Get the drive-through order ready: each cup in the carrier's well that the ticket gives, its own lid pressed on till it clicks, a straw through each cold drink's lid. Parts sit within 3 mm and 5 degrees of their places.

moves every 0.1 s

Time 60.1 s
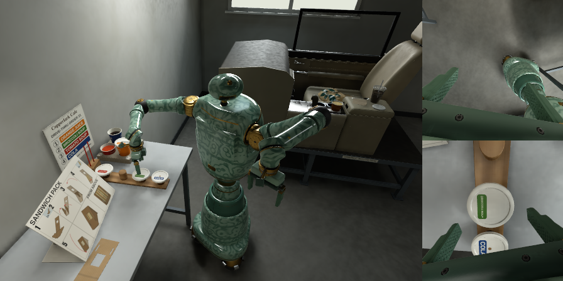C536 R402741516499600500492500600110e398683588 L551680407500600500427500568110e605623455

hold
R498509499e500500499
R496519498499499499500
R497526498
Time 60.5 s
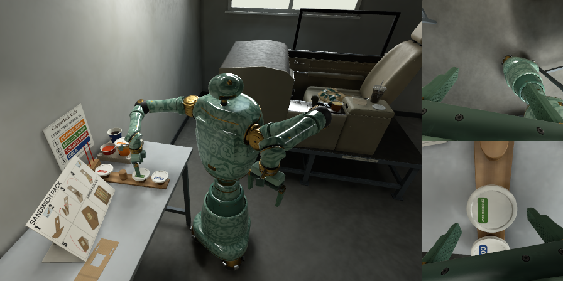C536 R401746515500600499491501600110e398684587 L551680407500600500427500568110e605623455

R498528499
R499525499
R500519500
R501510501
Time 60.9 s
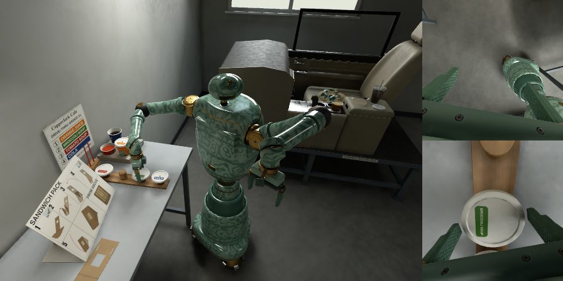C536 R400756514500600499491501600110e398688586 L551680407500600500427500568110e605623454

hold
R500500500
R500500500
R500500500500500500487
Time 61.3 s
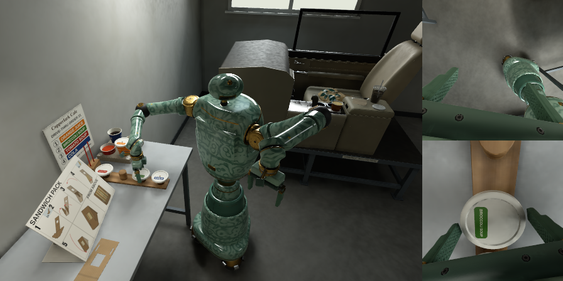C536 R400756514500600499491501600110e398689586 L551680407500600500427500568110e605623454

hold
hold
hold
hold
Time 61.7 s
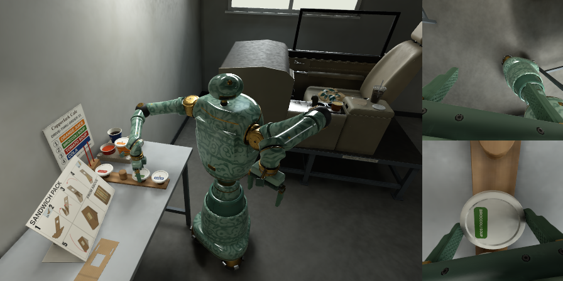C536 R400756515500600499491501600101e398689586 L551680407500600500427500568110e605623454

hold
R500489501
R500478502
R498466507500499500500
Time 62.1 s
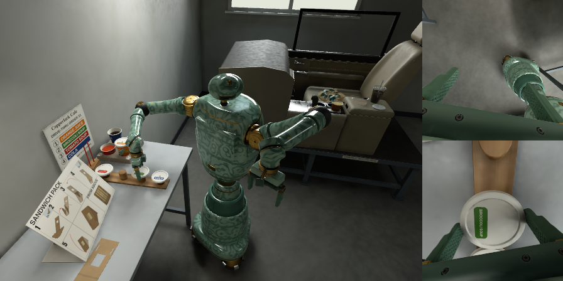C536 R400752515500600499491501600101e398687587 L551680407500600500427500568110e605623454

R495459515501498500500
R489458528501495500500
R485465540500493500500
R481473551500492499500
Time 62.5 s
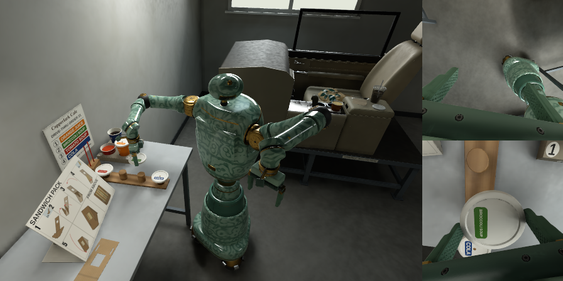C536 R396735525500600499484501599101e400679598 L551680407500600500427500568110e605623454

R479481557501491500500
R479488559501490500500
R478493560501489500500
R477496562501489500500
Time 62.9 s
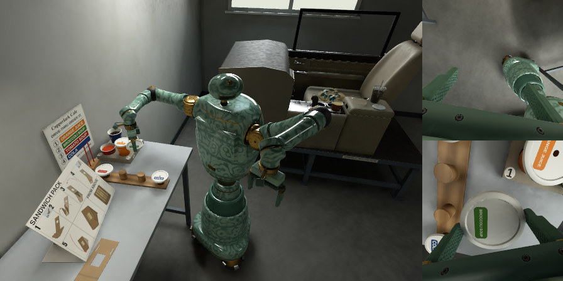C536 R386729553500600499468501595101e409676619 L551680407500600500427500568110e605623454

R476498563501489500500
R477500561501490500500
R477502560501490500500
R478503559501490501500e523501523
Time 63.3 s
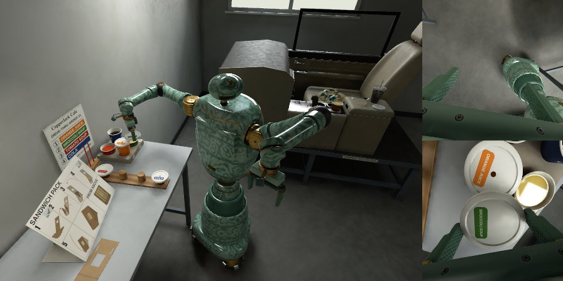C536 R376729579501600500454500589101e420675634 L551680407500600500427500568110e605623454

R479503556500490501500e521502519
R481504550500492501500e517500514
R485506541501493500500e510499508
R490509528501495500500
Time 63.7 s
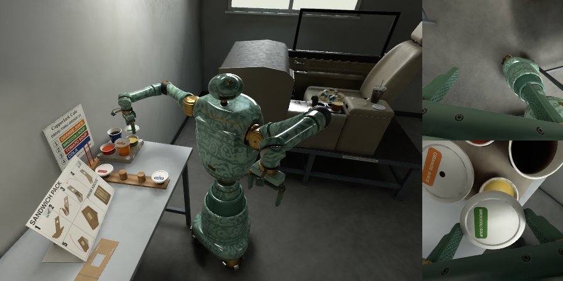C536 R369732598501600500444500583101e428675640 L551680407500600500427500568110e605624454

R494509516
R497506507
hold
R500500500
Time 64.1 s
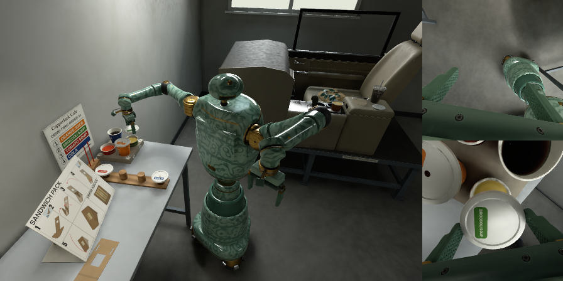C536 R368734601500600500443500582101e429676641 L551680407500600500427500568110e605623455

hold
R500501500
R498507498
R496514496
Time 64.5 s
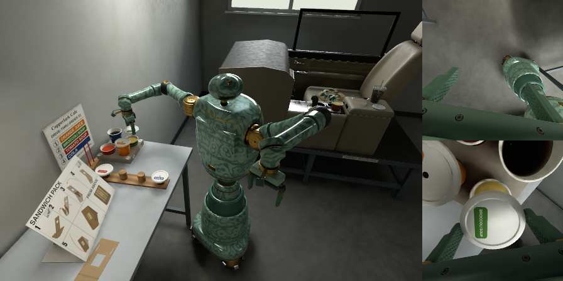C536 R368736600500600500443500582101e428676640 L551680407500600500427500568110e605623455

R495518496
R496520496
R497520498
R498519499
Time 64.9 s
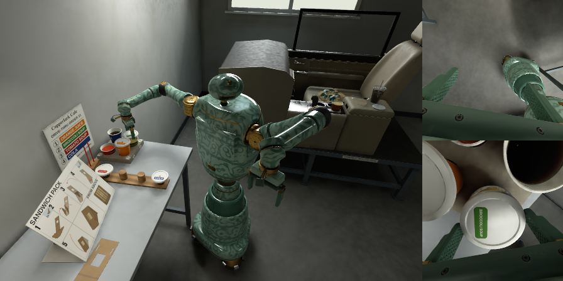C536 R366745599500600500443500582101e425676638 L551680407500600500427500568110e605623455

R499518499
R500517499
R500515500
R500512501
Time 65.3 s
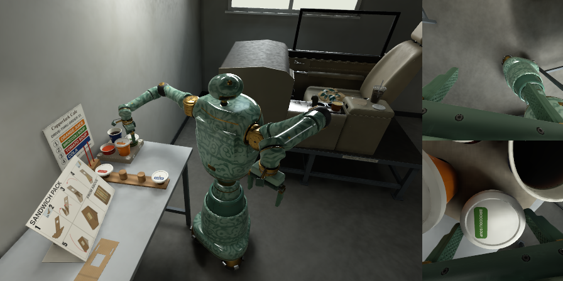C536 R366752599500600500443500582101e424677637 L551680407500600500427500568110e605623455

R500507500
hold
R501500500
hold
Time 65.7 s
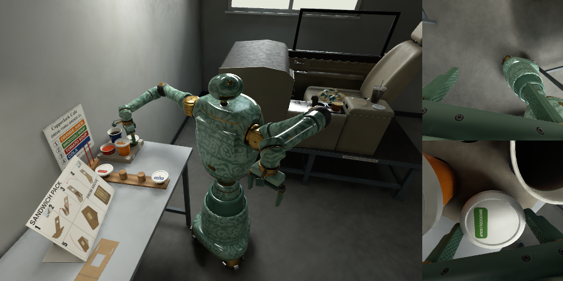C536 R366753599500600500443500582101e424677637 L551680407500600500427500568110e605623455

R500500501500499500510
hold
R500500500500500500500
hold
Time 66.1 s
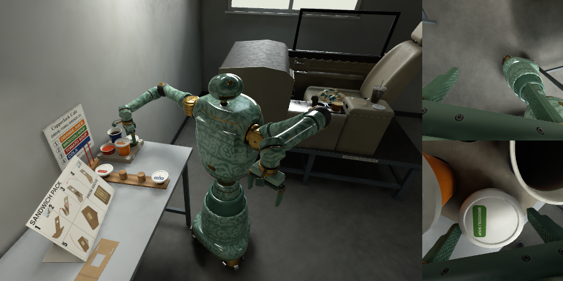C536 R366753599500600500443500582110e424677637 L551680407500600500427500568110e605623455

R500498500
R500492500
R500487500
R501489500
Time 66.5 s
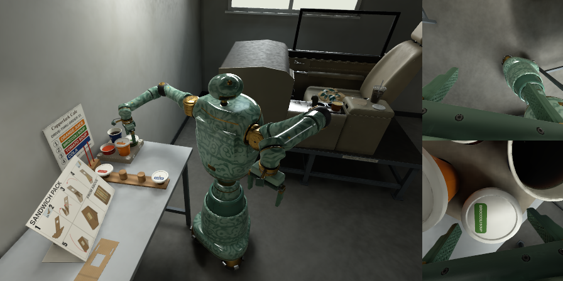C536 R365749599500600500443500582110e424677637 L551680407500600500427500568110e605623455

R500494501
hold
hold
hold
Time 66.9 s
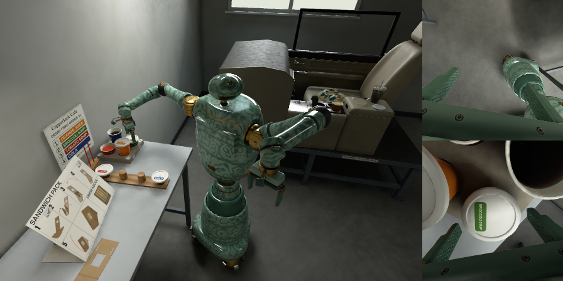C536 R365749599500600500443500582110e424676637 L551680407500600500427500568110e605623455

R500499500500500500464
hold
hold
R501500500
